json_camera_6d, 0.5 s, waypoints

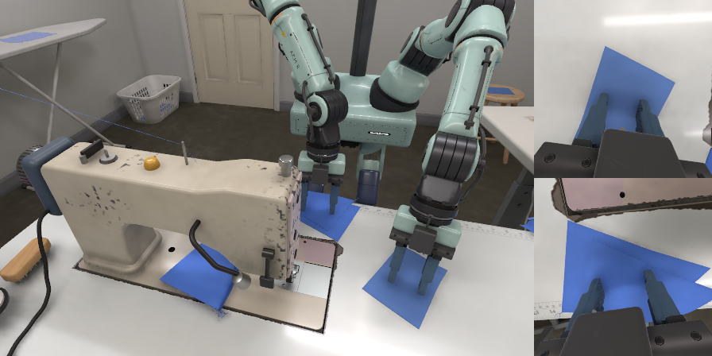R 115 62 728, 0 89 47, -98 -10 18, 54. L 246 177 560, -14 93 34, -86 -28 42, 39. Camera 492, -2 -81 -58
{"right": {"position": [0.115, 0.062, 0.728], "rotation": [-0.202, 0.456, -0.867, -0.979, -0.095, 0.179], "gripper": 0.054}, "left": {"position": [0.246, 0.177, 0.560], "rotation": [-0.489, 0.233, -0.840, -0.862, -0.279, 0.424], "gripper": 0.039}}

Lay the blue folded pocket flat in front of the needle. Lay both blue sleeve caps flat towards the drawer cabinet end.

{"right": {"position": [-0.027, 0.046, 0.760], "rotation": [0.103, 0.474, -0.875, -0.994, 0.079, -0.074], "gripper": 0.054}, "left": {"position": [0.232, 0.144, 0.612], "rotation": [-0.280, 0.386, -0.879, -0.960, -0.143, 0.243], "gripper": 0.039}}
